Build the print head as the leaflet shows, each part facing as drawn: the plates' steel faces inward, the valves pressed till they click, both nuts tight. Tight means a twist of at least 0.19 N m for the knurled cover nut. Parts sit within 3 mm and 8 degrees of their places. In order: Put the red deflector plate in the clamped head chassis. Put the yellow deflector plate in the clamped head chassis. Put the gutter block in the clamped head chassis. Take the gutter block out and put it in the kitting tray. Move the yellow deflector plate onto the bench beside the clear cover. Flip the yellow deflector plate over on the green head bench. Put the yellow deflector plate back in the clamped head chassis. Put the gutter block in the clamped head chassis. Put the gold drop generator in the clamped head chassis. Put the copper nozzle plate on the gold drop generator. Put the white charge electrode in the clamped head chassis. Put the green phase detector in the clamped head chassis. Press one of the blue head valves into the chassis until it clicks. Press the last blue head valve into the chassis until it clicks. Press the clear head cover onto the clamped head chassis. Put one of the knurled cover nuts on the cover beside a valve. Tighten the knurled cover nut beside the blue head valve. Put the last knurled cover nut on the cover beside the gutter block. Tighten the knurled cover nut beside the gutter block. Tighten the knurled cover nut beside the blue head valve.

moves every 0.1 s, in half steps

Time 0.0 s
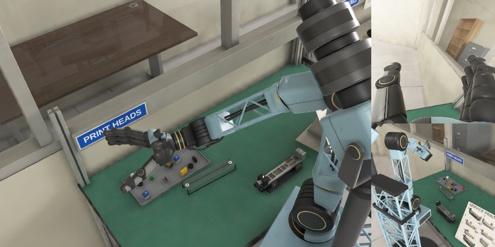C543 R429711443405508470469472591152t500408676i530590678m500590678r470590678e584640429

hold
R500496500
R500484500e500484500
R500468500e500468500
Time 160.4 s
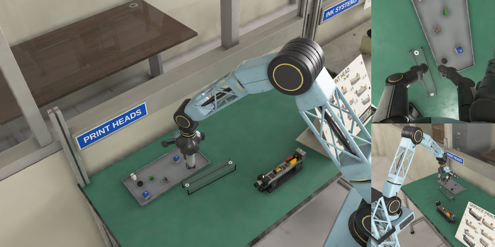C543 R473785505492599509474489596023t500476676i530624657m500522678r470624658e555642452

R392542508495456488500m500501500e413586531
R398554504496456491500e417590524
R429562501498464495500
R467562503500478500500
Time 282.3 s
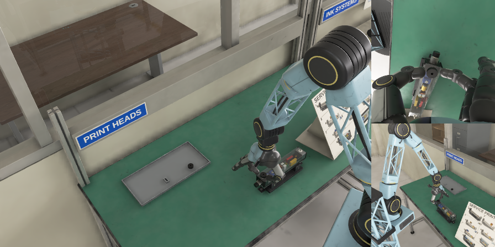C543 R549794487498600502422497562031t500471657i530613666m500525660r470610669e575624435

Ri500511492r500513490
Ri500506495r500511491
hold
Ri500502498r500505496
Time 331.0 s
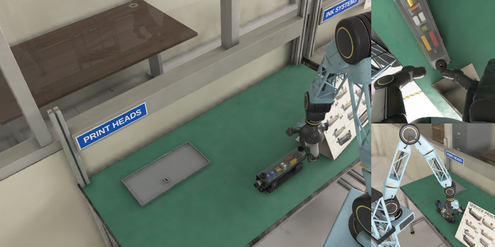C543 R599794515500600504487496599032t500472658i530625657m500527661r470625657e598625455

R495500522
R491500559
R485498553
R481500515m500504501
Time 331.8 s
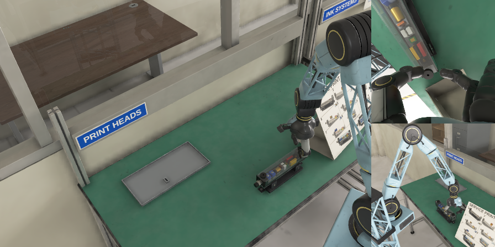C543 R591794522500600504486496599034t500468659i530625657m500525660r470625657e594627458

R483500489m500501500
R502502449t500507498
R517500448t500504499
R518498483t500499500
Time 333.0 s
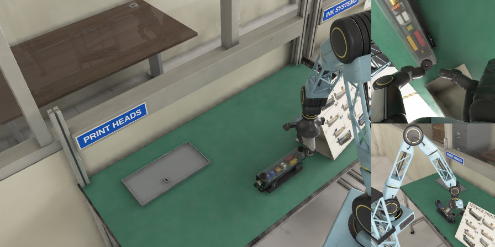C543 R597794523500600503487497599031t500470658i530625657m500523659r470625657e597627459

R472498492
R464500492t500503500m500503501
R462502503e473502495
R467500512t500505499
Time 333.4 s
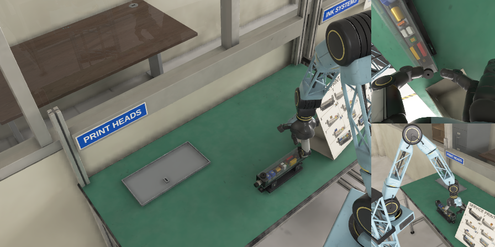C543 R592794522500600504487496599035t500468659i530625657m500526660r470625657e594627458

R483502489t500506499
R502502449t500506498
R515500447t500504499
R518498483t500499500
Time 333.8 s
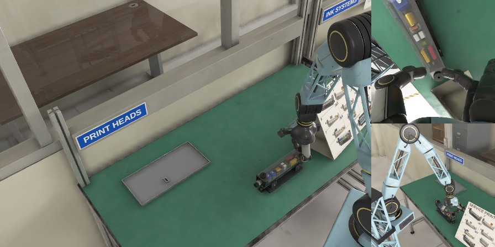C543 R591794515500600505487495599033t500474657i530625657m500529661r470625657e594625454

R523502508
R530500507m500496499
R531500496m500495499
R528500490m500493498
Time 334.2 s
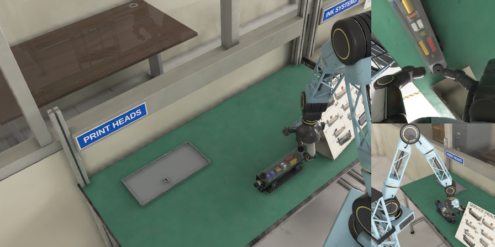C543 R596794516500600504486496599036t500472658i530625657m500531661r470625657e596625455

R517500516m500492498
R503500554m500491497
R490502553m500495498
R483502516m500501500
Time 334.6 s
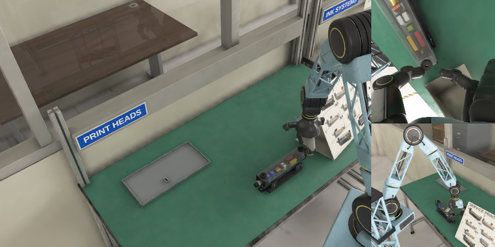C543 R597794523500600503487497599030t500470658i530625657m500523659r470625657e596627459

R472498492m500503501
R465502493t500504499
R464502504
R468500513t500506499
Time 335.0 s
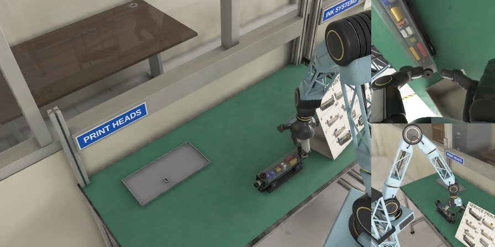C543 R591794522500600504487496599034t500468659i530625657m500526660r470625657e593627458

R482500488t500507499
R503502447
R517500448t500503499
R518498483t500499500
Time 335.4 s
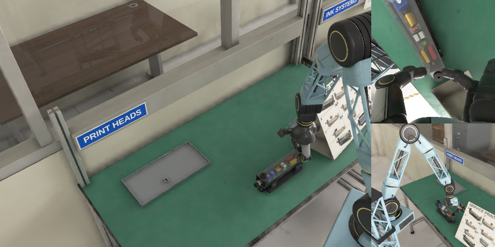C543 R591794515500600505486495599032t500474658i530625657m500529661r470625657e594625454

R523502508
R530500507t500498500m500496499
R533500497m500495499
R529502488m500493498
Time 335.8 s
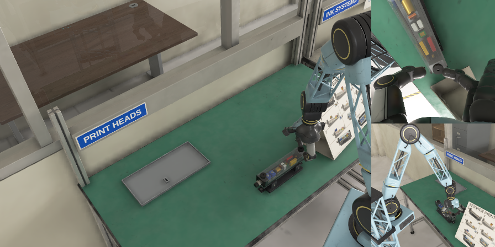C543 R596794516500600504486496599036t500472658i530625657m500531661r470625657e596625455

R520502488m500492498
Rm500491497
Rm500490497
hold
Rm500489496
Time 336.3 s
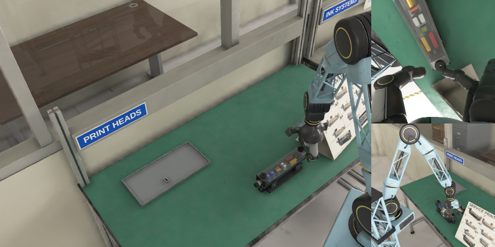C543 R598794516500600504487496599035t500472657i530625657m500530661r470625657e598624455

R498500521m500489496
R495500556m500488496
R490500553m500492497
R483500516m500503501
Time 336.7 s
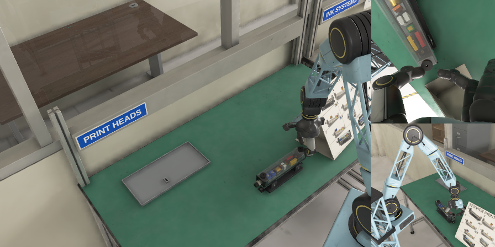C543 R597794523500600503487497599027t500469658i530625657m500519657r470625657e596627459

R472498492m500506503
R465502493t500504499m500506502
R464502504m500504501
R466500513t500505499
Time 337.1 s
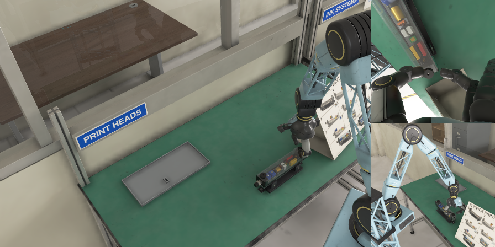C543 R591794522500600504486496599034t500468659i530625657m500525660r470625657e594627458

R481500490t500506499
R500502448t500507498
R515500447t500504499
R518498483t500499500
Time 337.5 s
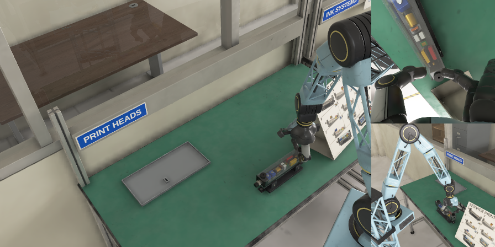C543 R590794515500600504486496599031t500474657i530625657m500529661r470625657e594625454

R525500509
R536500510m500498500
R538500500m500497500
R532502492
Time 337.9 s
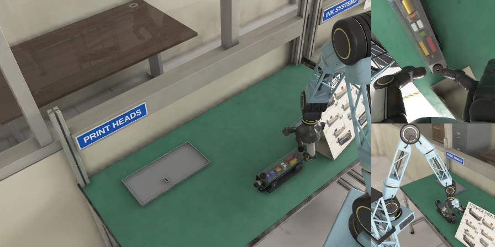C543 R596794516500600504486496599036t500472658i530625657m500531662r470625657e596625455

R519502515m500493498
R503500554m500492497
R490500553m500495498
R483500516m500500501
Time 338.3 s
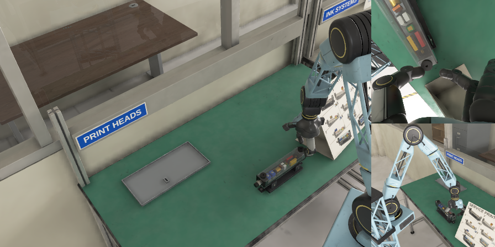C543 R597794523500600503487497599032t500469658i530625657m500524659r470625657e596627459

R474498493m500502501
R464502492t500504499
R462502503
R465500511t500506499
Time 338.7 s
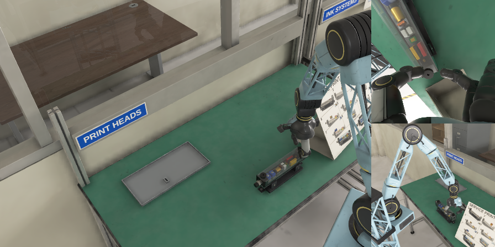C543 R591794522500600504487496599034t500468659i530625657m500526660r470625657e594627458

R482500488
R502500449t500506498
R517500448t500503499
R520498484t500499500
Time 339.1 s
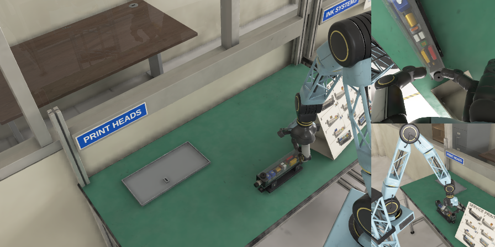C543 R591794515500600504486495599032t500474657i530625657m500529661r470625657e594625454

R523502508
R534502509m500497499
R540500501
R534502491m500495499
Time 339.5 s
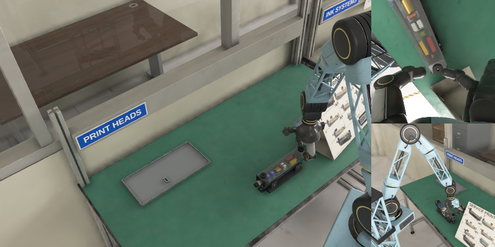C543 R596794516500600504486496599035t500472658i530625657m500531661r470625657e596625455

R518502514m500493498
R503500554m500492498
R490500553m500496499
R483500516m500501500
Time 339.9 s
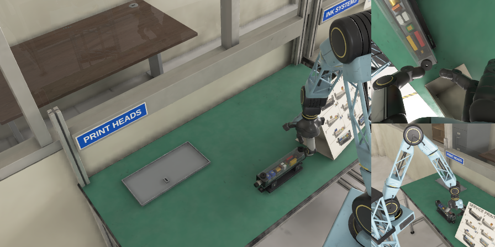C543 R597794523500600503487497599031t500470658i530625657m500524659r470625657e597627459

R472498492
R462502491t500503499
R458500503
R464500512t500505499
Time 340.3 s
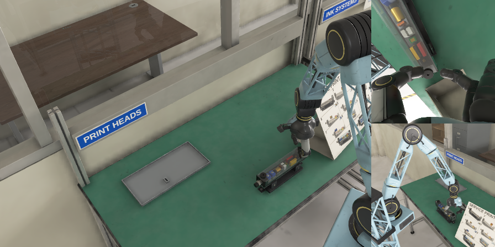C543 R591794522500600504486496599034t500468659i530625657m500526660r470625657e594627458

R482502488t500506498
R501502446t500506498
R515500447t500504499
R520498484t500500501
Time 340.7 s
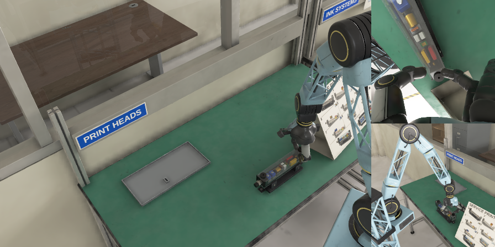C543 R590794515500600505486495599032t500474657i530625657m500528661r470625657e594625454

R525502509t500498501m500499500
R532500508m500497500
R528500508
R518500512m500494498
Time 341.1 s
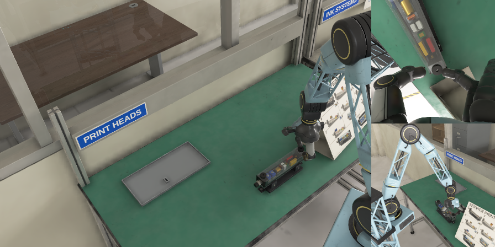C543 R595794517500600504486496599035t500472658i530625657m500530662r470625657e596625456

R510502512m500494498
Rm500495498
R499500502m500499500
Rm500501500
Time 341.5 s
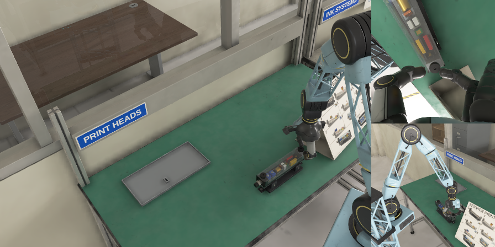C543 R596794518500600504487496599030t500472658i530625657m500524660r470625657e597625457

hold
R492500502500470500500
R484500505500430500500
R484498505500406500500
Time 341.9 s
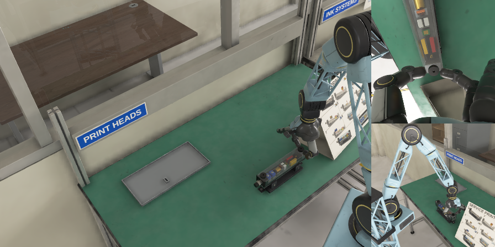C543 R594794519499600503455496589031t500472658i530625657m500525660r470625657e599625458

R492498502500398500500
R499498502500398500500
R502500501499400502500t500501500
R500502500499430502500t500505500m500496501
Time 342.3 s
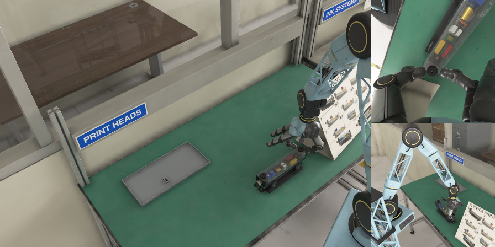C543 R593794519497600502409497542031t500472658i530625657m500525660r470625657e608625460

R500504500500470500500t500508500m500493501
Rt500510500m500490500
Rt500501499i500499500m500497498r500499501
Rt500506495i500496503m500490493r500495504
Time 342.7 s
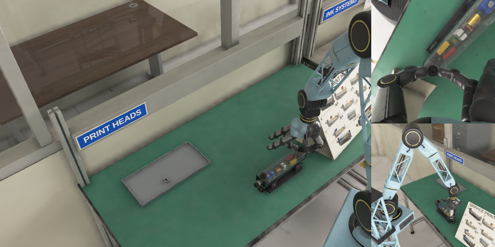C543 R594794519497600502404497529021t500476659i530622659m500521661r470624657e609625461

R497502501t500511492i500494505m500481487r500493506
R498502499500520500500t500514492i500493505m500478486r500493506
R498500499500544500500t500516492i500494504m500477487r500492506
R498500499500558500500i500496503r500492506
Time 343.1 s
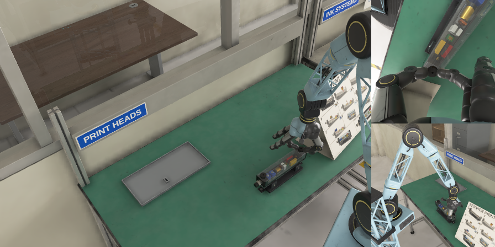C543 R593795519497600502412497548018t500477656i530608670m500518658r470615665e607626461

R499500502500562500500i500499500m500478488r500492506
R499500502502562501500i500501499r500492505
R498500499502562501500r500492505
R498500499500564500500e464502490
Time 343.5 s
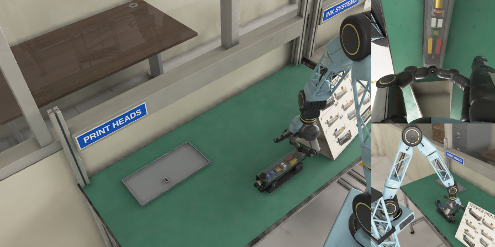C543 R594795519498600504442496581017t500478657i530603673m500518658r470605671e603625459

R498500499498564499500i500504497r500494503
R498502499500564500500
R498502499500562500500r500495502
R498502499500546500500r500495502
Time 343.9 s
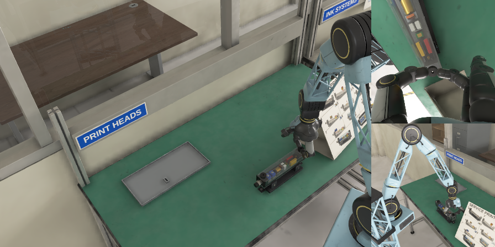C543 R594794519499600504481496598018t500478657i530602674m500519659r470599674e597626457

Rr500495502
hold
R500502500
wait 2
Rt500510495i500504498m500485492
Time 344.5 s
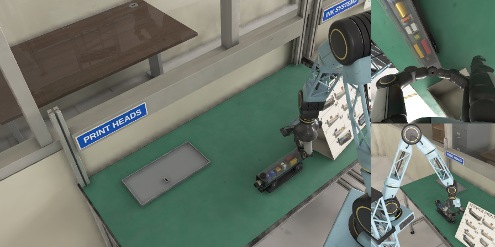C543 R594794519499600504486495599018t500478657i530602674m500518659r470595676e595626457

Rt500502499i500501499m500496499
Rt500499500i500499500m500500501
Ri500499501m500501500
Rt500499500
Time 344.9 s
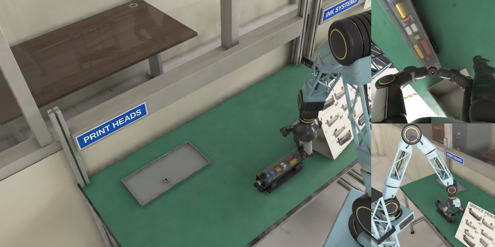C543 R593794519499600504486496599020t500476657i530602674m500520659r470595676e595626457

Rt500499500m500501500
Rt500496500i500503498m500504500r500505497
Rt500494501i500511492m500506501r500515492
Rt500494501i500516489m500506501r500517491
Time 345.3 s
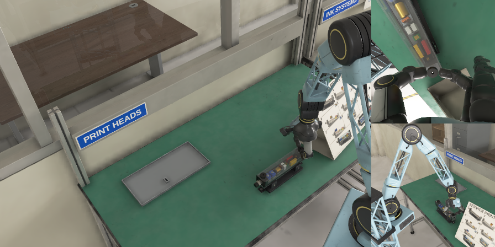C543 R594795519499600504486496599027t500473657i530605672m500524659r470601673e595626457

Rt500498501i500516488m500503501r500516490
Ri500512491r500514490
Rr500512491
Rt500501500i500505496
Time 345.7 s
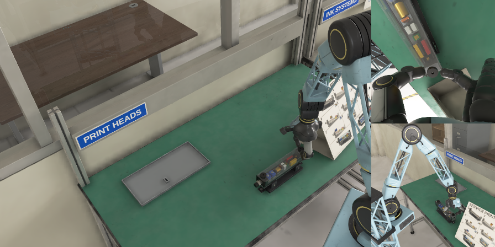C543 R594795519499600504486496599032t500471658i530621660m500527660r470621660e595626457

Ri500503497r500504497
hold
Ri500502498
Ri500504496r500501499
Rr500502498
hold
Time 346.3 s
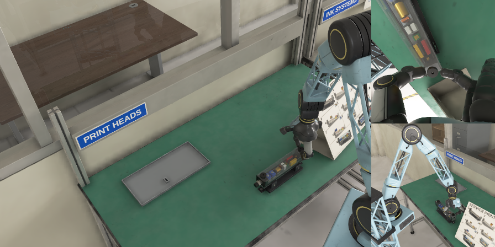C543 R594795519499600504487496599032t500471658i530622660m500527660r470623659e595626457

R500498500t500499500i500503497m500501500
R500494500
R500490500
R500484500
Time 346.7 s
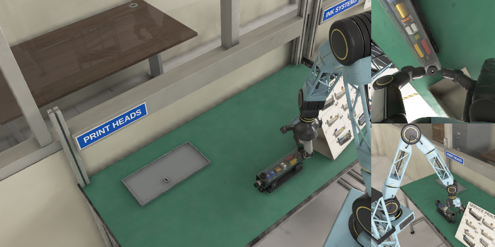C543 R594794519499600504487496599033t500471658i530621660m500527660r470623659e595626456

R492478494501498498500i500503497
R471474478504490500500
R445476459508482502500t500501500m500499500
R421482440515476506500i500503497
